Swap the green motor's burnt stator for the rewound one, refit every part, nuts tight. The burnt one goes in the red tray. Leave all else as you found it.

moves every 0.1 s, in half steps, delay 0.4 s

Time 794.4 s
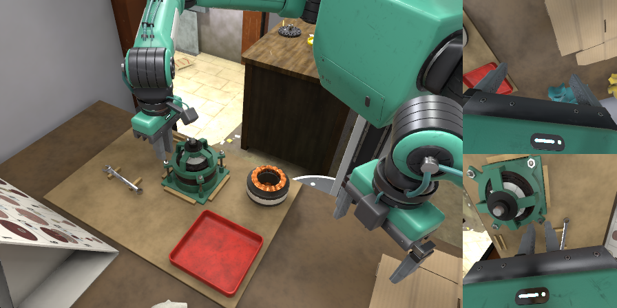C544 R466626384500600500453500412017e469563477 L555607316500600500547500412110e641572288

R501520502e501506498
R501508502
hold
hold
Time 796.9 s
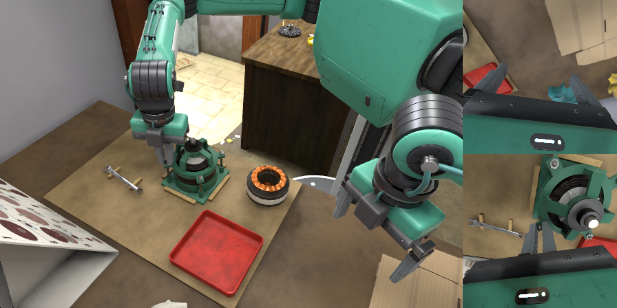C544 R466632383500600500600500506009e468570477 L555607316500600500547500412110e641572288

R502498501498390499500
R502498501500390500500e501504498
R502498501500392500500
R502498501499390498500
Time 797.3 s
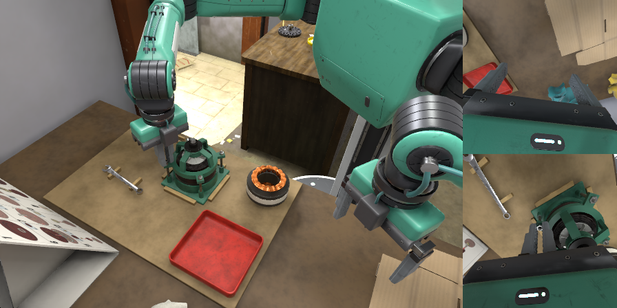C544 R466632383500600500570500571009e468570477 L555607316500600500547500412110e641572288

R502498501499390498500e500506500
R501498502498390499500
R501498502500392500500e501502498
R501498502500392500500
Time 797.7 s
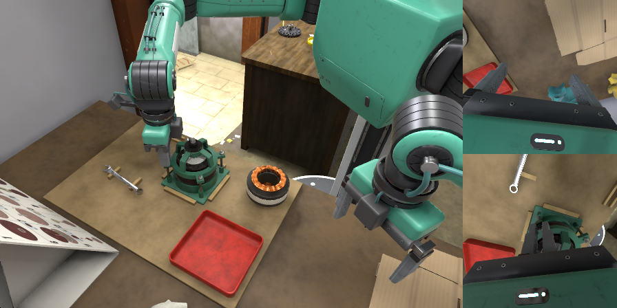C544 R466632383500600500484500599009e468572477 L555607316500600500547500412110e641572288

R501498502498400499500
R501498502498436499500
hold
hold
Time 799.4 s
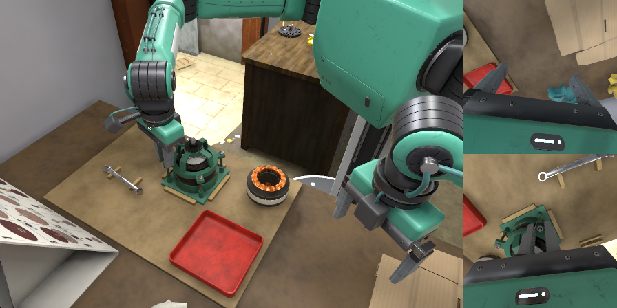C544 R466632383500600500448500585017e468572477 L555607316500600500547500412110e641572288

R499498502500612500500
R501496502500614500500
R501498502500614500500e501496496
R501498502500612500500
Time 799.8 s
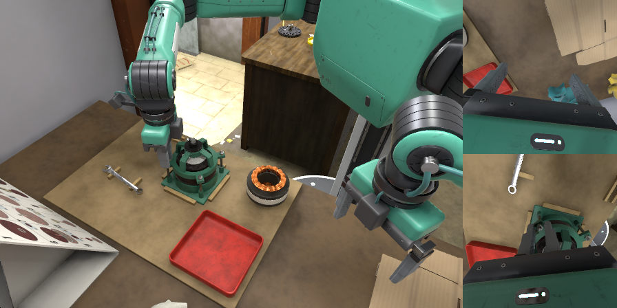C544 R466632383500600500520500598017e468572477 L555607316500600500547500412110e641571288

R501498502500612500500
R501500502500612500500e502492494
R501500502502614501500
R501496502500612500500
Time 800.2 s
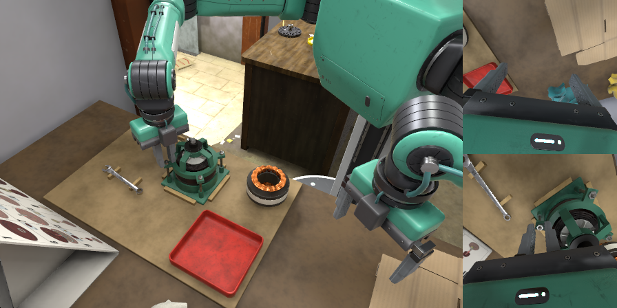C544 R466632383500600500592500538017e468570477 L555607316500600500547500412110e641572288

R501498502499612502500
R499500504500614500500e501494496
R501498502500612500500
R501496502500612500500
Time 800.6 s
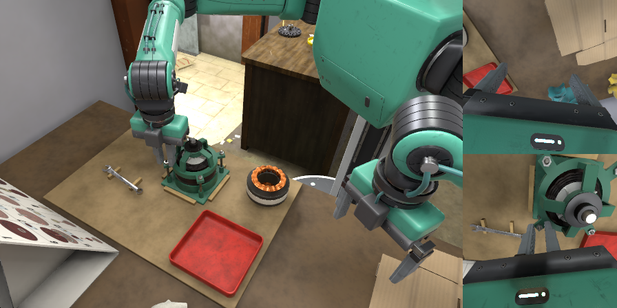C544 R466632383500600500594500465017e468569476 L555607316500600500547500412110e641572288

R501498502500610500500e502494494
R501500502499612502500
R501498502499614502500
R501498502500604500491e502494494
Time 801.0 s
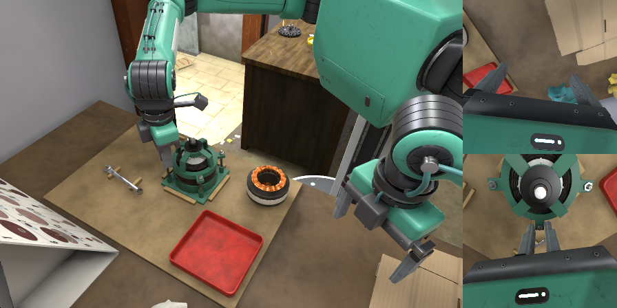C544 R466632383500600500524500403017e468568476 L555607316500600500547500412110e641572288

R499498502500566500500
R501498502498518499500
R501498502498458499500
R501498502500408500497e500510494
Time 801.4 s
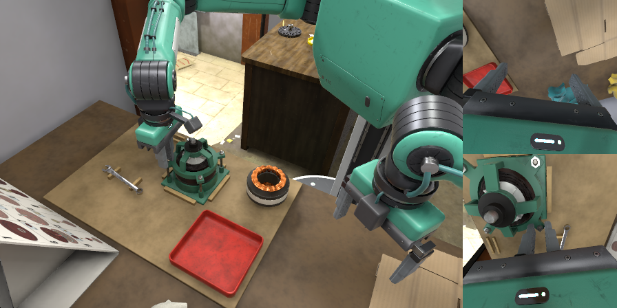C544 R466632383500600500452500412017e468566476 L555607316500600500547500412110e641572288

R501498502500388500500
R501498502500386500500e500508500
R501498502500386500500
R501498502500386500500e500508494
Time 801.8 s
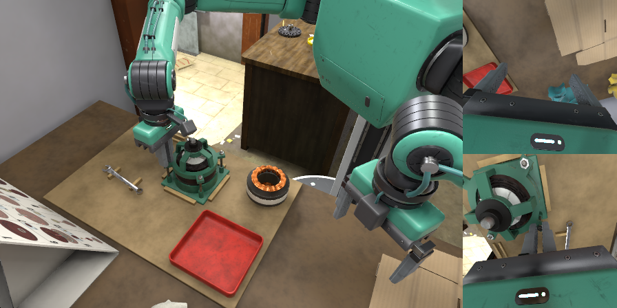C544 R466632383500600500467500406009e468566476 L555607316500600500547500412110e641572288

R501498502500384500500
R501498502498386499500e499510496
R501498502501386498500
R502498501500386500500e500506492
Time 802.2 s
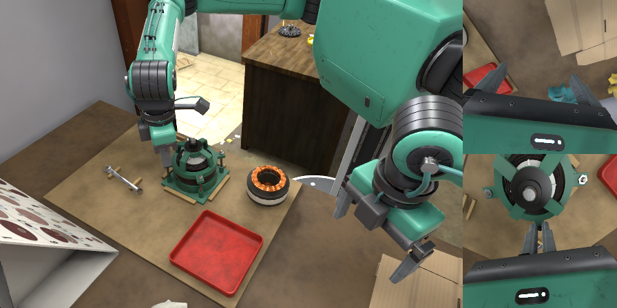C544 R466632383500600500551500414009e468568477 L555607316500600500547500412110e641572288

R502498501500386500500
R502498501500386500500
R502498501500386500500e501508498
R502498501499386498500
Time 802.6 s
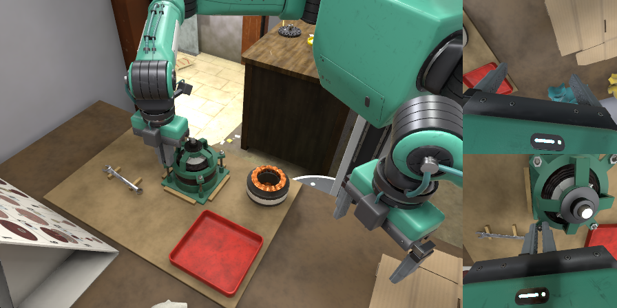C544 R466632383500600500599500483009e468569477 L555607316500600500547500412110e641571288

R502498501499384498500e501502498
R502498501500384500500
R502498501500386500500
R502498501498386499500e500504500
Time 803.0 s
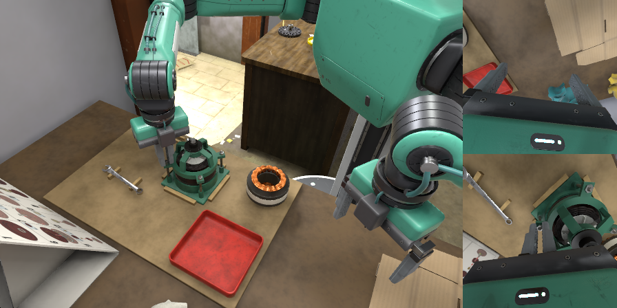C544 R466632383500600500576500565009e468571477 L555607316500600500547500412110e641572288

R501498502498386499500
R501498502500384500500
R501498502501386498500e501506498
R502498501501386498500
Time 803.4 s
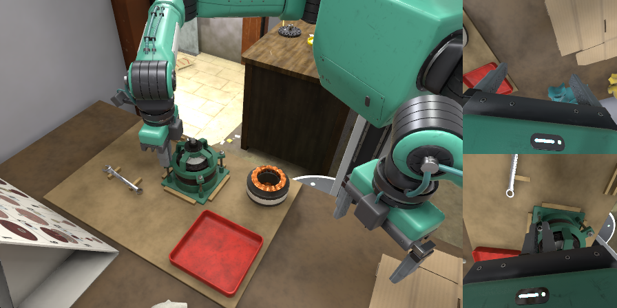C544 R466632383500600500499500600009e468571477 L555607316500600500547500412110e641572288

R501498502498386499500
R501498502498394499500e500502500
R501498502500434500500
R501498502500478500500
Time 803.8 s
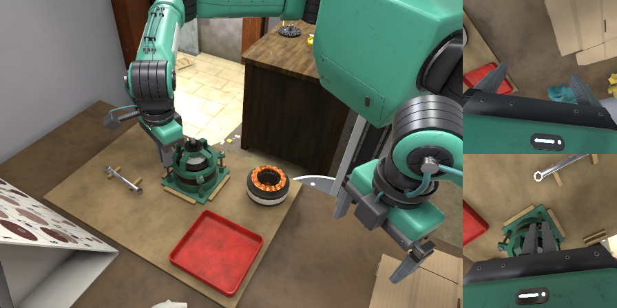C544 R466632383500600501422500563009e468572477 L555607316500600500547500412110e641572288

hold
hold
R501498502500506500508
R501498502500520500500
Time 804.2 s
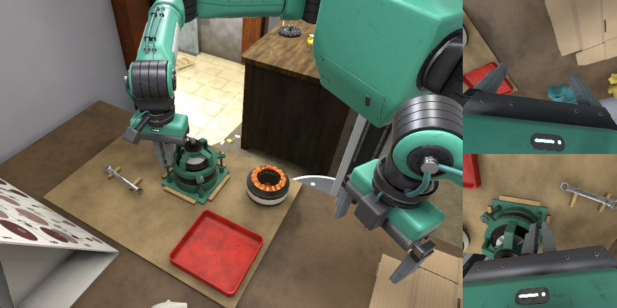C544 R466632383500600500401500517009e468572477 L555607316500600500547500412110e641571288

R501498502500556500500
R501498502500592500500e501498496
R501498502500610500500
R499498502499612502500
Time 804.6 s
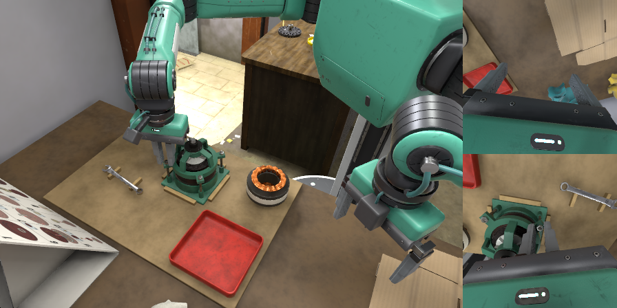C544 R466632383500600500403500523017e468572477 L555607316500600500547500412110e641571288

R499498502499612502500e501496496
R501498504500612500500
R501496502500612500500
R501498502500612500500e501496496
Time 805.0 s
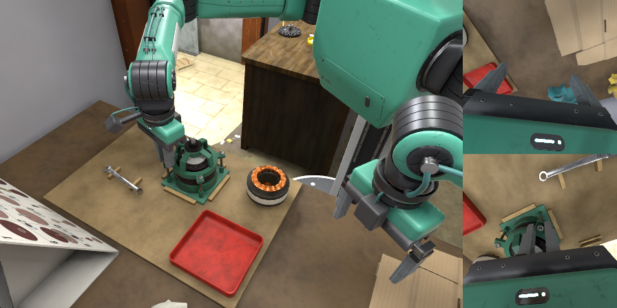C544 R466632383500600500447500585017e468572477 L555607316500600500547500412110e641572288

R501498502500612500500
R501498502499614502500
R501500502499612502500e501496496
R501498502500612500500
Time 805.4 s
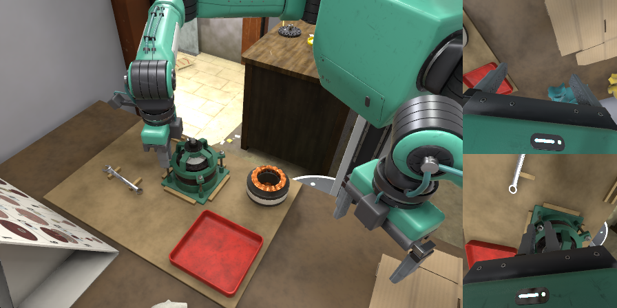C544 R466632383500600500529500596017e468571477 L555607316500600500547500412110e641572288

R501498502500612500500e502492494
R501498502500612500500
R501498502500614500500
R501498502500614500500e501498496
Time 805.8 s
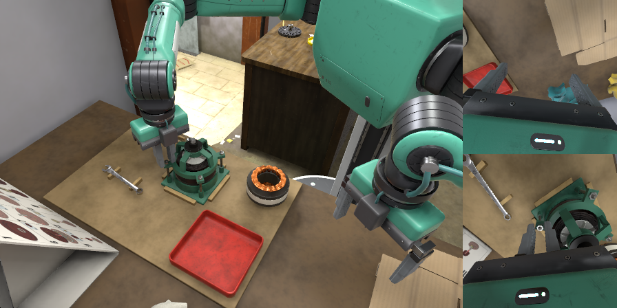C544 R466632383500600500587500550017e468570477 L555607316500600500547500412110e641572288

R499498502500614500500
R501496502500612500500e501494496
R501498502500612500500
R501498502499612502500e501494496
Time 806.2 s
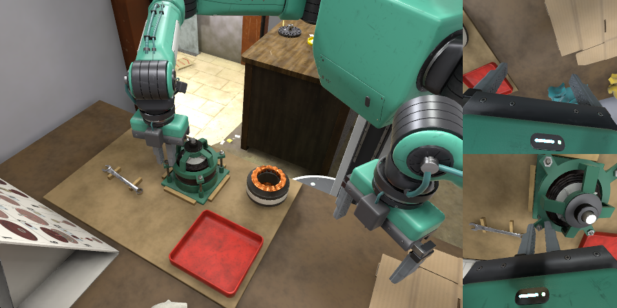C544 R466632383500600500594500466017e468570477 L555607316500600500547500412110e641572288

R501500504499612502500
R501498502500612500500e502494494
R501498502500614500500
R501498502499606502491
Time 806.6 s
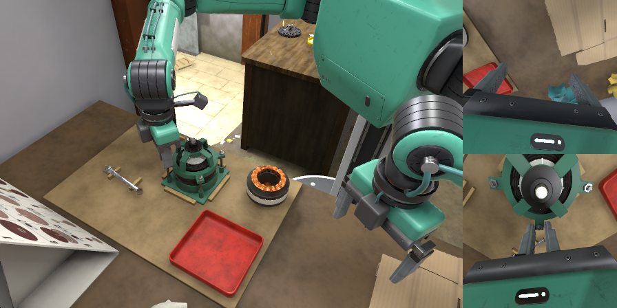C544 R466632383500600500526500403017e468567476 L555607316500600500547500412110e641571288

R501498502500566500500e501496496
R499498502498516499500
R499498502498458499500
R499498502500410500500e501506498
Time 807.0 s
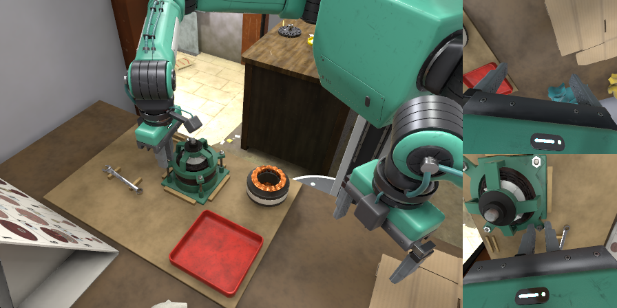C544 R466632383500600500445500416010e468566476 L555607316500600500547500412110e641572288

R499498502500390500500
R499498502500386500500
R499498502498384499500e499508496
R499498502498384499500
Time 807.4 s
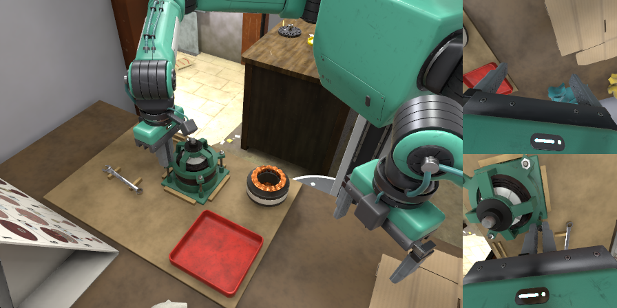C544 R466632383500600500467500405009e468566476 L555607316500600500547500412110e641572288

R499498502500386500500
R499498502500386500500e501508498
R500498500498386499500
R500498500498384499500e501502498
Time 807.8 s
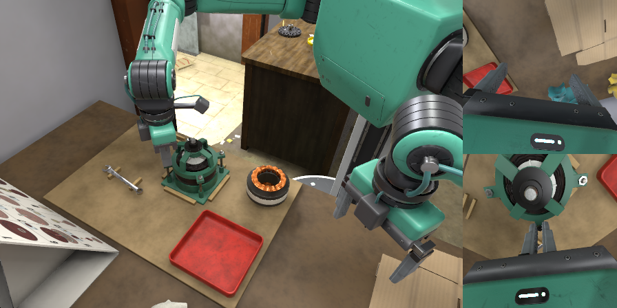C544 R466632383500600500551500414009e468568477 L555607316500600500547500412110e641571288

R500498500498386499500
R500498500498386501500
R502498501498386499500e500506500
R502498501500386500500
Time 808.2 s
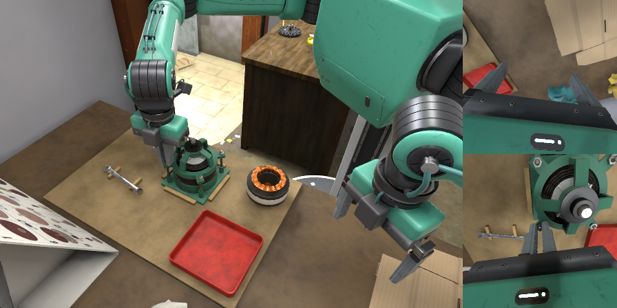C544 R466632383501600500599499484009e468569477 L555607316500600500547500412110e641572288

R502498501500384500500
R502498501498384499500e500506500
R502498501498388499500
R502498501498386499500
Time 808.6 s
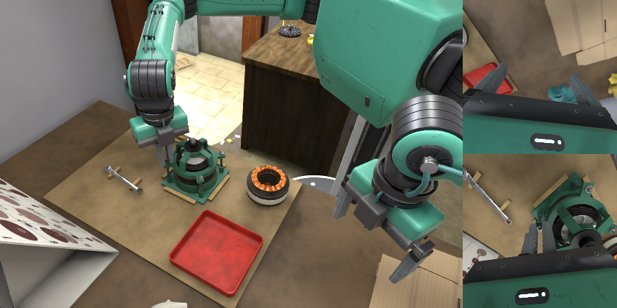C544 R466632383500600500583500556009e468570477 L555607316500600500547500412110e641572288

R502498501498386499500e500504500
R502498501500386500500
R503498503500386500500
R503498503498386499500e500504500
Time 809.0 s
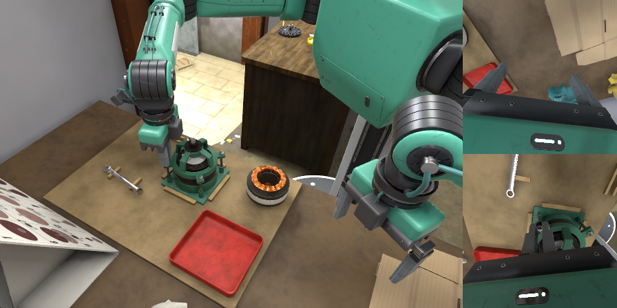C544 R466632383500600500510500600009e468571477 L555607316500600500547500412110e641572288

R501498502501386498500
R501498502501394498500
R501498502498434499500
hold
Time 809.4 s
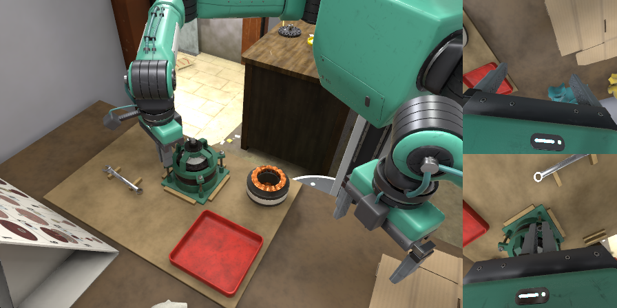C544 R466632383500600500423500563009e468572477 L555607316500600500547500412110e641572288

hold
R501498502500500500500
hold
R501498502500502500508
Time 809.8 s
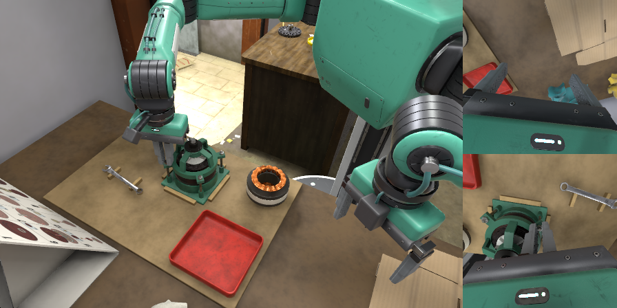C544 R466632383500600500401500517009e468573477 L555607316500600500547500412110e641572288

R501498502500506500500
R501498502500518500500e501496498
R501498502500556500500
R501498504500592500500e501496498
R501500504500608500500
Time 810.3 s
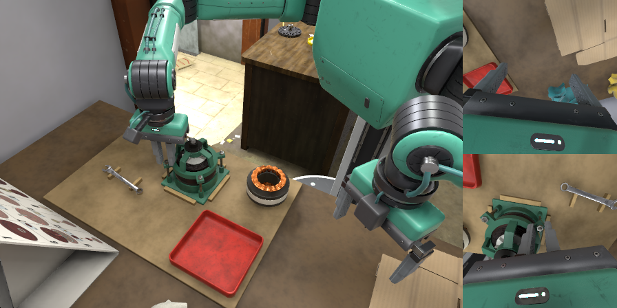C544 R466632383500600500402500519017e468573477 L555607316500600500547500412110e641572288

R499498502499614502500e501496496
R501498502500614500500
R501498502500612500500
R501498502500612500500e501496496
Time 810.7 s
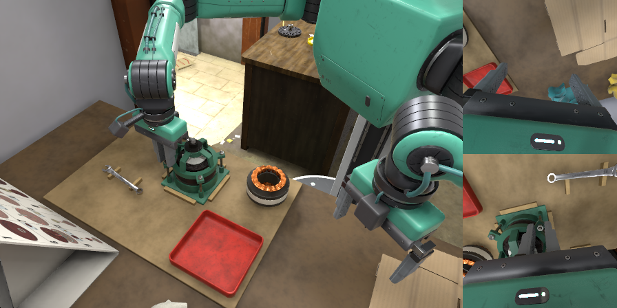C544 R466632383500600500423500563017e468572477 L555607316500600500547500412110e641571288

R501498502500614500500
R501498502500614500500
R501498502500612500500e501496496
R501498502500612500500
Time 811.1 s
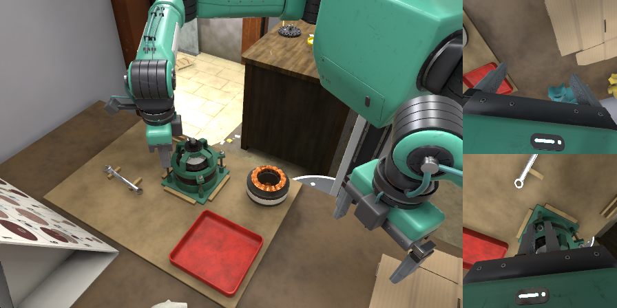C544 R466632383500600500508500600017e468572477 L555607316500600500547500412110e641572288

R501498502500612500500e501496496
R501500504502612501500
R499498502502612501500e502492492
R501498502500612500500
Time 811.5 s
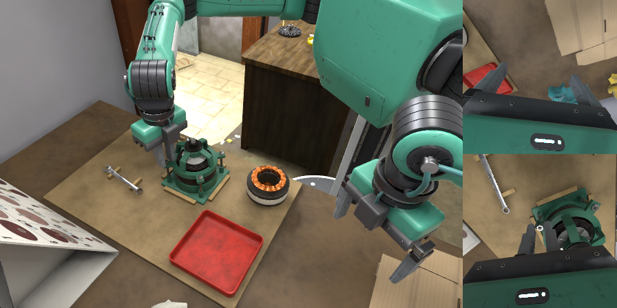C544 R466632383500600499582500558017e468571477 L555607316500600500547500412110e641571288

R501498502499612502500
R501498502499612502500e501496496
R501498502500612500500
R501498502500614500500e502494494
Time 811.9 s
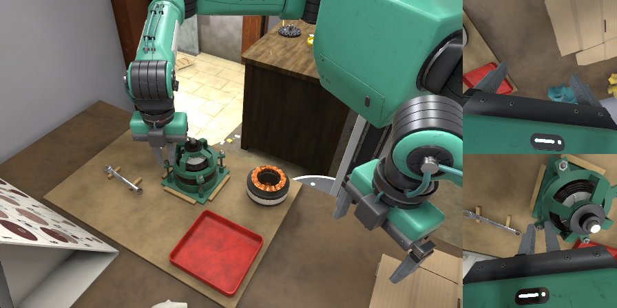C544 R466632383500600500597500476017e468569477 L555607316500600500547500412110e641572288

R501498502500612500500
R501498502499612502500e501496496
R501498502499614502500
R501498502498612499500e501492496
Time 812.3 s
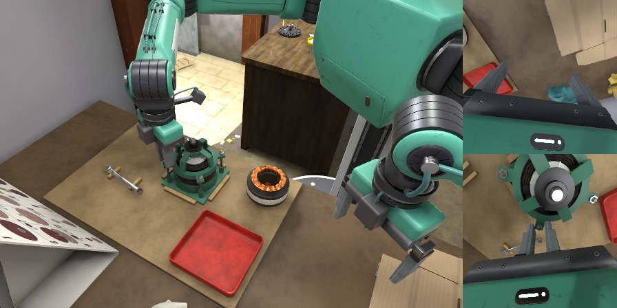C544 R466632383500600500555500416017e468568477 L555607316500600500547500412110e641572288

R499498502498606499491
R499498504500566500500
R501498502500518500500
R501498502500458500500
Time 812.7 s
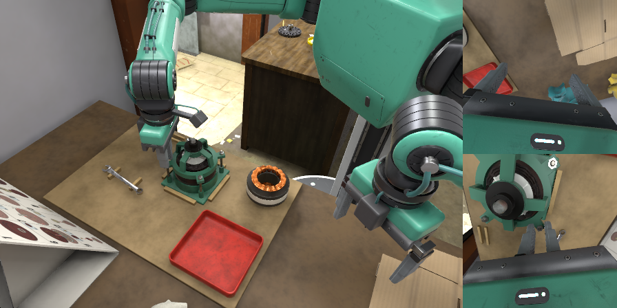C544 R466632383500600500462500408017e468566476 L555607316500600500547500412110e641572288

R501498502500408500497e501504498
R501498502498390499500
R501498502498386499500
R501498502500386500500e500510494
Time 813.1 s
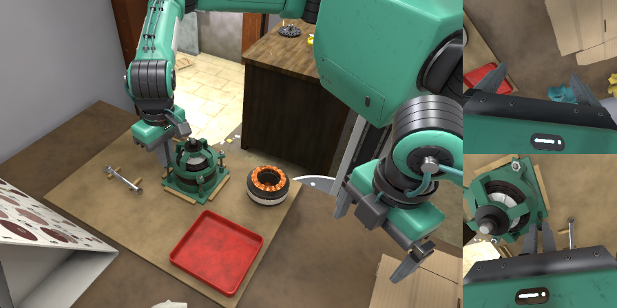C544 R466632383500600500449500414009e468566476 L555607316500600500547500412110e641572288

R501498502500386500500
R501498502500386500500e501504498
R501498502500386500500
R501498502500388500500
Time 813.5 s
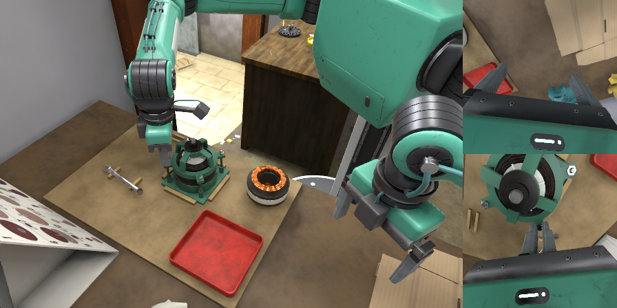C544 R466632383500600500532500405009e468568477 L555607316500600500547500412110e641572288

R501498502501388498500e500510494
R501498502501386498500
R501498502498386499500e500502500
R501498502498384499500
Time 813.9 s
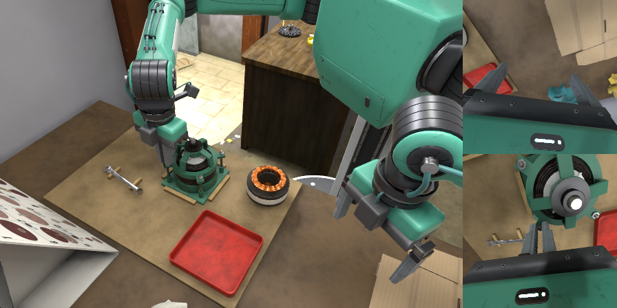C544 R466632383500600500593500463009e468569477 L555607316500600500547500412110e641572288

R501498502500386500500
R501498502500386500500e501504498
R501498502500386500500
R501498502500386500500
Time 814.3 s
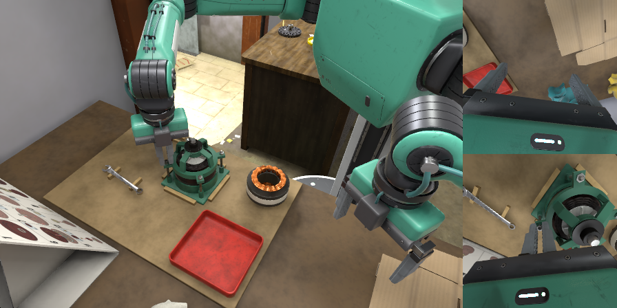C544 R466632383500600500588500548009e468570477 L555607316500600500547500412110e641572288

R501498502501386498500e501506498
R501498502501386498500
R501498502500386500500e501504498
R501498502498386499500
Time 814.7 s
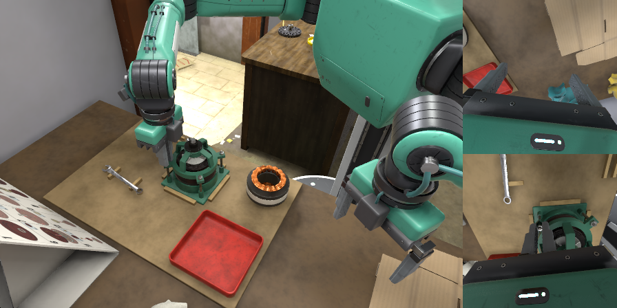C544 R466632383500600500531500595009e468571477 L555607316500600500547500412110e641572288

R501498502498384499500e500504500
R501498502500384500500
R501498502500394500500
R501498502500436500500
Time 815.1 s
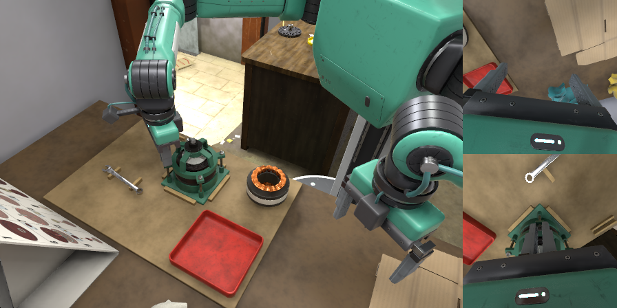C544 R466632383500600500438500579009e468572477 L555607316500600500547500412110e641572288

R501498502500478500500
hold
hold
R501498502500506500508
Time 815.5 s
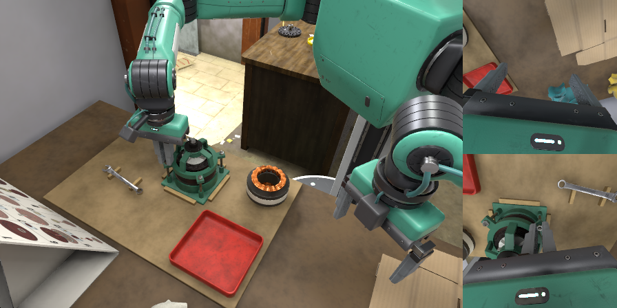C544 R466632383500600500402500519009e468573477 L555607316500600500547500412110e641572288

R501498502500518500500e501494496
R501498502500554500500
R499498502500590500500
R499498502500604500500e501498496
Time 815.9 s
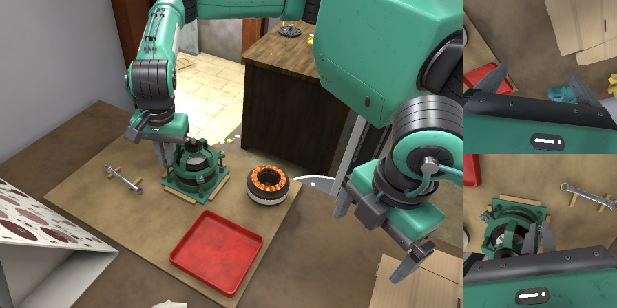C544 R466632383500600500402500519017e468573477 L555607316500600500547500412110e641572288

R501498502500606500500
R501498502499608502500
R501498502499610502500e501498498
R501498502500608500500
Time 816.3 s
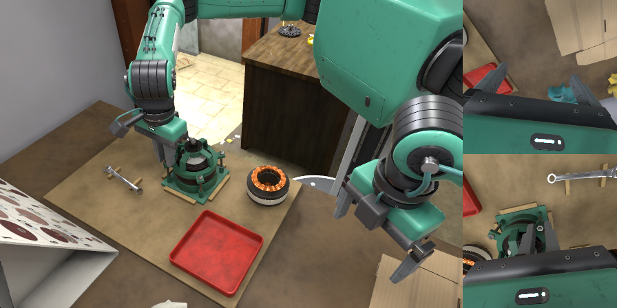C544 R466632383500600500428500569017e468572477 L555607316500600500547500412110e641572288

R501498504500608500500e501492496
R501500502500608500500
R501496502500608500500
R501498502500608500500e501496496
